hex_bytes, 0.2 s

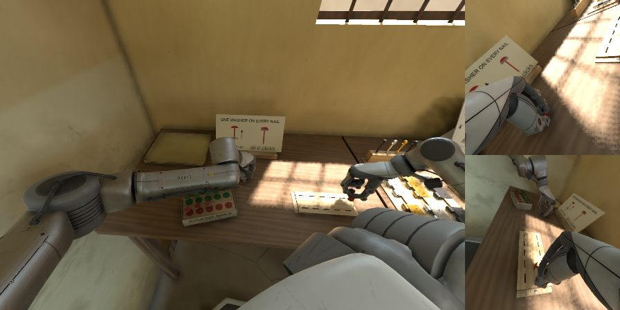R 396 499 331, -13 97 -20, -84 0 54, 0, tips 19 45 122, 19 57 123, 7 48 70, -11 46 61. L 52 540 446, 0 100 0, -59 0 -81, 2, tips 17 -39 133, 25 -60 134, 7 -56 135, -11 -45 61. Base. Head -34 43. Camera 1386, 0 68 73, 100 0 0

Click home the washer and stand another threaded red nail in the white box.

800800800800800800FFF8008008008008008008008008008008008008027FF7FA800800800FFF8008008008008128018008008008007F07FB800800800800800
